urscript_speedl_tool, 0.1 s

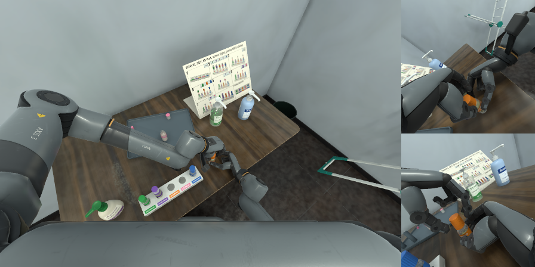R 63 687 302, -89 40 24, 26 -1 97, 21, tips 16 27 124, 25 66 125, 6 64 125, -14 43 56. L 59 638 299, -1 100 2, -83 0 -56, 36, tips 17 -20 123, 26 -72 124, 6 -72 124, -13 -40 67. Base. Head 0 57. Camera 727, 0 84 55, 100 0 0

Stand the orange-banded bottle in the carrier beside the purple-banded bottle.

speedl(in_tool([0.000, 0.000, 0.000, 0.00, 0.00, 0.00]), a=5) # right
rq_move(239) # right
set_thumb([0.010, 0.055, -0.050]) # right
set_index([0.000, -0.031, -0.019]) # right
set_middle([0.000, -0.029, -0.019]) # right
set_ring([0.000, 0.000, 0.000]) # right
speedl(in_tool([-0.013, 0.010, -0.015, 0.00, 0.00, 0.00]), a=5) # left
rq_move(172) # left
set_thumb([0.000, -0.019, 0.000]) # left
set_index([0.000, 0.000, 0.000]) # left
set_middle([0.000, 0.010, 0.000]) # left
set_ring([0.000, 0.000, 0.000]) # left
set_base([0.000, 0.000, 0.00])
set_head([0.00, 0.00])
